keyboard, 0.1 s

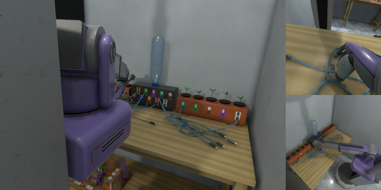R -85 404 1005, 44 88 -16, -64 18 -75, 8, tips 17 28 104, 18 67 105, 7 36 86, -9 32 79, -18 32 71. Base. Camera 444, 1 30 96, 100 -5 0

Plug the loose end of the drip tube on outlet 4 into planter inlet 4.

> x1 B -1 -25 0.0
